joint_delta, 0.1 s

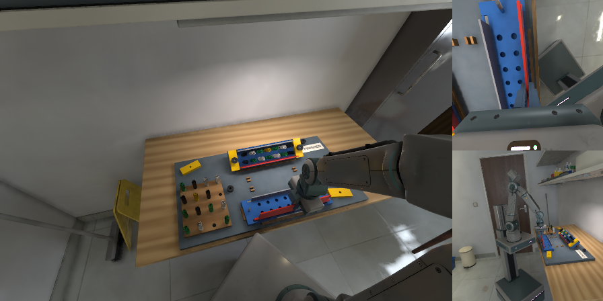R joints -25 7 9 141 -6 32 75, 317 160 89, 2 -3 -100, -59 -80 1, 4. Torso joints 485. Base. Head 40 50. Camera -17 200 671, 49 41 -77, 64 -77 0

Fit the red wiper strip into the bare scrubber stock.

R496505500504497491508496 B500500500
